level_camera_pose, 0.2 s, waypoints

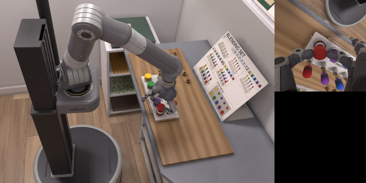R 188 1016 851, -2 100 2, -68 -3 73, 32, tips 0 -29 158, 30 95 176, 0 26 159, -30 94 176. Base. Camera 1098, 5 73 68, 100 -7 0
R547754463498600502432497573032t500500500i500500500m500500500r500500500 B500500500

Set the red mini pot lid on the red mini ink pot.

R547755463498600502432497573017t500511496m500482492r500500501
